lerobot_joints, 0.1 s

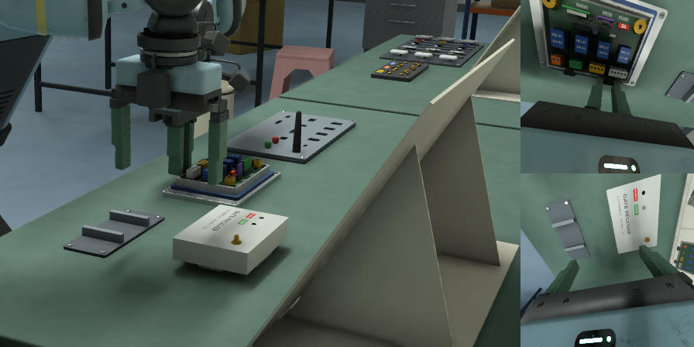R joints 133 39 -96 78 -83 92 -54, 610 -268 114, 1 0 -100, 100 5 1, 109. L joints 134 6 -107 89 -78 74 83, 489 -31 34, 0 -1 -100, 6 -100 1, 17. Torso joints 327. Base. Camera 1104 -1095 412, -39 87 -30, 90 43 5
{"right_j1.pos": 132.9, "right_j2.pos": 39.0, "right_j3.pos": -96.0, "right_j4.pos": 78.3, "right_j5.pos": -82.5, "right_j6.pos": 91.7, "right_j7.pos": -53.8, "right_grip.pos": 99, "left_j1.pos": 133.8, "left_j2.pos": 6.2, "left_j3.pos": -107.0, "left_j4.pos": 89.2, "left_j5.pos": -77.9, "left_j6.pos": 74.2, "left_j7.pos": 82.8, "left_grip.pos": 15, "t1.pos": 326.8, "forward.pos": 0.0, "left.pos": 0.0, "turn_left.pos": 0.0}

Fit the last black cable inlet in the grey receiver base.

{"right_j1.pos": 132.9, "right_j2.pos": 39.0, "right_j3.pos": -96.0, "right_j4.pos": 78.3, "right_j5.pos": -82.5, "right_j6.pos": 91.7, "right_j7.pos": -53.8, "right_grip.pos": 99, "left_j1.pos": 133.5, "left_j2.pos": 6.1, "left_j3.pos": -107.2, "left_j4.pos": 89.2, "left_j5.pos": -78.2, "left_j6.pos": 73.9, "left_j7.pos": 82.9, "left_grip.pos": 0, "t1.pos": 326.8, "forward.pos": -0.2, "left.pos": 0.2, "turn_left.pos": 0.0}
